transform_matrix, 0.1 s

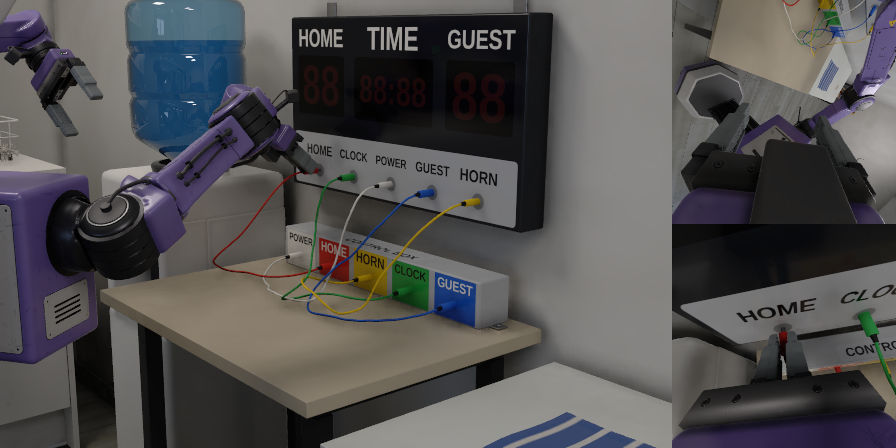R 745 -294 1022, 63 -44 -64, -57 -82 0, 12. L 461 62 1152, -21 -67 -71, -19 -69 70, 94. Camera -1030 -910 1305, 93 29 -21, 30 -95 0
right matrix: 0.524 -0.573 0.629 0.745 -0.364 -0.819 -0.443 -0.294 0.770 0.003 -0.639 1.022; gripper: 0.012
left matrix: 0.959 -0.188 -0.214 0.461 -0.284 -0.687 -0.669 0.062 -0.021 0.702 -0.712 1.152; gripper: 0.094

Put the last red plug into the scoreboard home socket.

right matrix: 0.500 -0.570 0.652 0.762 -0.350 -0.821 -0.450 -0.306 0.792 -0.003 -0.610 1.019; gripper: 0.000
left matrix: 0.958 -0.187 -0.217 0.464 -0.286 -0.688 -0.667 0.060 -0.025 0.701 -0.712 1.150
